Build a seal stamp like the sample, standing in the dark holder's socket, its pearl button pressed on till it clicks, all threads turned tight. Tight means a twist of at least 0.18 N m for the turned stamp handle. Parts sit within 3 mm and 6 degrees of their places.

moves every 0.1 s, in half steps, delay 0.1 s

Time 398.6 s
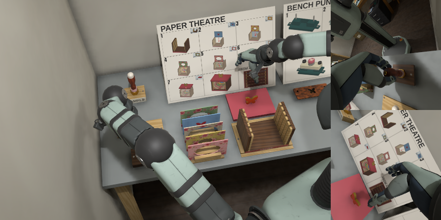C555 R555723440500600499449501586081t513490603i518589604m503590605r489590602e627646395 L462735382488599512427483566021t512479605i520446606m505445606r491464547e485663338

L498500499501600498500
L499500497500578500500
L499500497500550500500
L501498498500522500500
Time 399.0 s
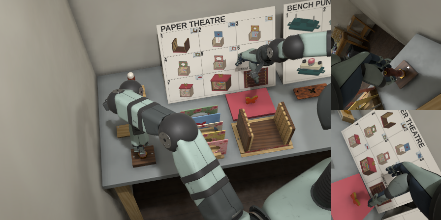C555 R555723440500600499449501586081t513490603i518589604m503590605r489590602e627647395 L461735383499599517491483598021t512479605i520446605m505445606r491464547e498664348

hold
hold
hold
L502500497500496500500t500492498i500504499m500504499
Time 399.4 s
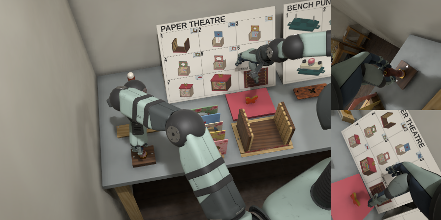C555 R555723440500600499449501586081t513490603i518589604m503590605r489590602e627647395 L461735383500599517500483599021t512479605i520446605m505445606r491464547e501665350

L502500497500494500500t501500500i500501500m500501500
L501498498502490501500t500501500i500499500m500499500
L501498498502484501500
L502500497500468500500t500500499i500499500m500499500
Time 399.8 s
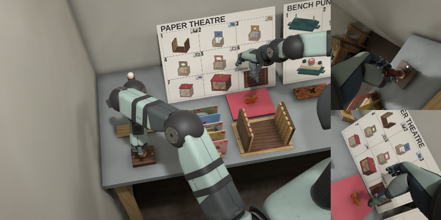C555 R555723440500600499449501586081t513490603i518589604m503590605r489590602e627647395 L461735383499599517496483598024t512481605i520445606m505444606r491464547e500664350

L502500497500450500500t500501500i500499500m500499500
L503500499500424500500t500504500i499494500m500495500
L504500500500402500500t500506500i500491499m500491499r500501504
L505498499500390500500t501503500i500493500m500494499r500503505
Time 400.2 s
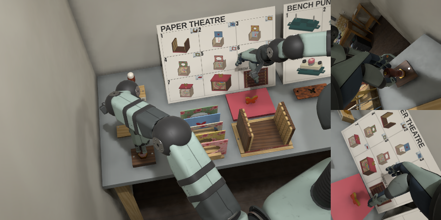C555 R555723440500600499449501586081t513490603i518589604m503590605r489590602e627647395 L462735383493599516461483590027t512482605i520443606m505442606r491464547e491663344

L504498500499390502500i500497500r500502506
L503498502499390502500t500499500m500501500r500501504
L503498502500390500500t500499500r500500503
L502498501500390500500r500500502
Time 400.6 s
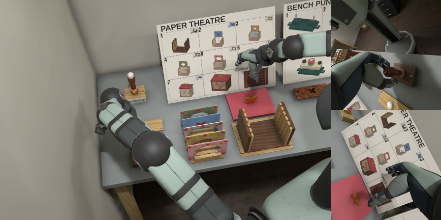C555 R555723440500600499449501586081t513490603i518589604m503590605r489590602e627647395 L462735383484599506407483533037t513485604i520436606m505436605r492466553e482661333

L500498500500392500500
L500498500499390502500
L499498502499390502500
L499498502500390500500
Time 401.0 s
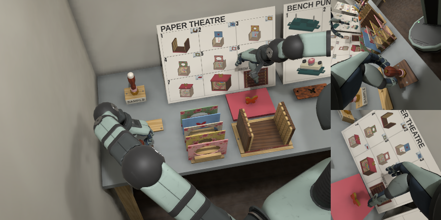C555 R555723440500600499449501586081t513490603i518589604m503590605r489590602e627647395 L462735383485599492412483455036t513485604i519436606m505437605r492466555e479655321

L498498499500390500500e504474454
L498498499500390500500
L498498499499392502500
L498498499499392502500
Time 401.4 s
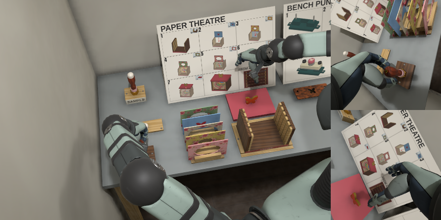C555 R555723440500600499449501586081t513490603i518589604m503590605r489590602e627646395 L462735383496598483473483405035t513485604i519436606m505437605r492466555e480648311

L498498499499390502500
L499498497499390502500
L499498497500390500500
L499498497500390500500
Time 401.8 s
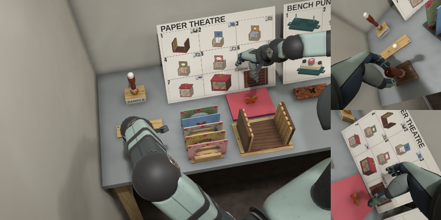C555 R555723440500600499449501586081t513490603i518589604m503590605r489590602e627647395 L461735383509598484550482416035t513485604i519436606m505437605r492466555e488643313

L500500496499388502500
L502500497499388502500
L502500497499390502500
L503500495499390502500
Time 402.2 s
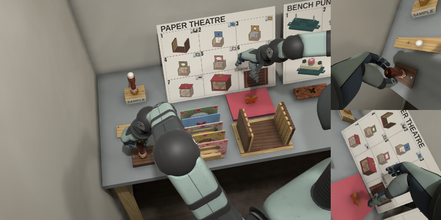C555 R555723440500600499449501586081t513490603i518589604m503590605r489590602e627646395 L461735383518598496596482479035t513485604i519436606m505437605r492466555e497643325

L503500495499394502500
L502500497500412500500
L502500497500436500500
L502498497500466500500
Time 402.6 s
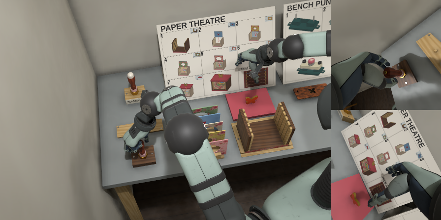C555 R555723440500600499449501586081t513490603i518589604m503590605r489590602e627646395 L462735383516598509584482551035t513485604i519436606m505437605r492466555e501649337

L502498497500488500500
hold
hold
L498498499t500498500i500502500m500502500
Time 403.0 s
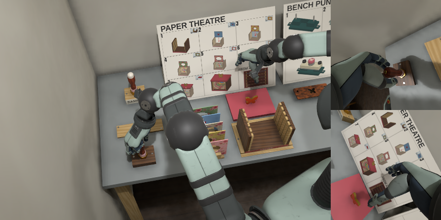C555 R555723440500600499449501586081t513490603i518589604m503590605r489590602e627646395 L462735382514598511575482563035t513485604i519436606m505437605r492466555e501651340

L497498498t500495500i500505500m500505500
L499498497500502500500i500505500
Lt500495500i500506500m500505500
Lt500496500i500506500m500505500
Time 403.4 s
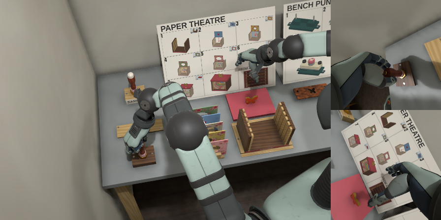C555 R555723440500600499449501586081t513490603i518589604m503590605r489590602e627646395 L462735383514598511576482563027t513481605i519441606m505442605r492466555e501651340

Lt500496500i500506500m501505500
Lt500499500i500501500m501500500
Lt500493498i500503499m500502499
Lt501486497i499505498m499505498r500500497
L499500497500504500500t501483495i499508497m499507497
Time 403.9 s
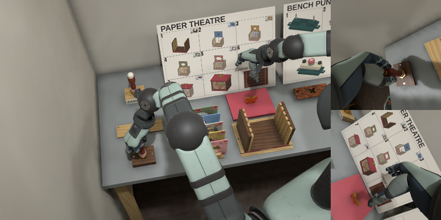C555 R555723440500600499449501586081t513490603i518589604m503590605r489590602e627646395 L462735382514598511576482563023t513480605i520444606m506444606r492466555e502651340

L498500499500510500500
L500500500502520501500t501484496i499509498m500508497r500500498
L500500500502534501500r500500498
L501500498500556500500r500500498
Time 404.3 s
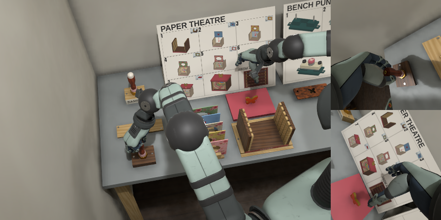C555 R555723440500600499449501586081t513490603i518589604m503590605r489590602e627646395 L462735383515598510581482557021t513478604i520445605m505444605r492466552e501650339

L498500499501576498500r500500498
L498500499501594498500
L500500500501604498500t501484495r500499498e469478441
L502500501501610498500
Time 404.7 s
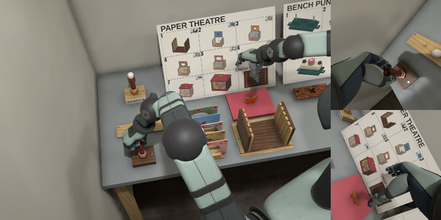C555 R555723440500600499449501586081t513490603i518589604m503590605r489590602e627647395 L462735383518598499598482498021t513478605i520446606m505445605r492466549e498644327

L502500501503610499500
L502498501503610499500
L502498501500610500500r500499499
L501498498500612500500
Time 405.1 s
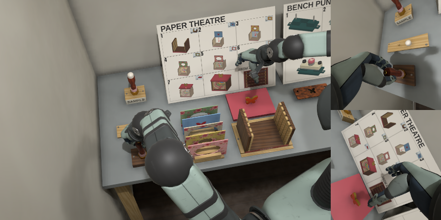C555 R555723440500600499449501586081t513490603i518589604m503590605r489590602e627647395 L462735383512598487566482427021t513478604i520445606m505445605r492465548e489643314

L501498498501612498500
L503498499501610498500
L504498498500610500500
L506498497502612501500
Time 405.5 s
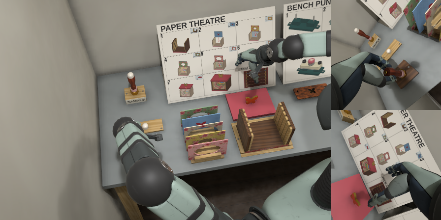C555 R555723440500600499449501586081t513490603i518589604m503590605r489590602e627647395 L462735383501598482502482402021t513478604i520445606m505445605r492464547e483646311

L506500497502612501500
L505500496500610500500
L503500495500610500500
L502500497500610500500
